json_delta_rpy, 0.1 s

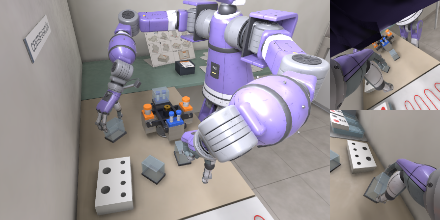R 539 -64 132, -1 1 -100, 94 33 0, 66, tips 15 4 125, 24 84 125, 7 84 125, -10 40 62. L 467 369 251, 0 0 -100, 34 94 0, 61, tips 15 -9 124, 24 -84 125, 6 -84 126, -10 -40 66. Base. Camera 733 610 657, -46 -68 -56, -83 56 0

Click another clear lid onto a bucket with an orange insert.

{"right": {"position": {"x": -17.9, "y": 1.7, "z": 21.2}, "rotation": {"roll": 0.0, "pitch": 0.4, "yaw": 6.0}, "grip": 0.53, "ring": {"ring_x": 0.0, "ring_y": 0.0, "ring_z": -1.6}}, "left": {"grip": 0.64}}
